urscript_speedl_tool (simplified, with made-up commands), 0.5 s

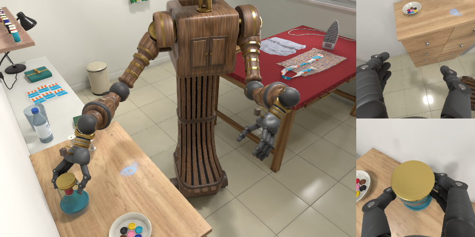R -416 776 638, -24 65 -72, -95 -1 31, 68, tips 0 -45 145, 23 34 146, 0 40 147, -23 37 147. L 252 719 769, -62 68 -39, -35 20 91, 111, tips 0 65 145, 23 -64 147, 0 -63 147, -23 -64 147. Camera 895, -2 60 80, 100 3 0

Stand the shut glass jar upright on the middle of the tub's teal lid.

right: speedl(in_tool([-0.008, 0.001, 0.008, -0.01, 0.00, 0.01]), a=5)
right: rq_move(148)
right: set_thumb([0.000, 0.000, 0.000])
right: set_index([0.000, 0.000, 0.000])
right: set_middle([0.000, 0.000, 0.000])
right: set_ring([0.000, 0.000, 0.000])
left: speedl(in_tool([-0.001, -0.001, 0.000, 0.00, 0.00, 0.00]), a=5)
left: rq_move(30)
left: set_thumb([0.000, 0.000, 0.000])
left: set_index([0.000, 0.000, 0.000])
left: set_middle([0.000, 0.000, 0.000])
left: set_ring([0.000, 0.000, 0.000])
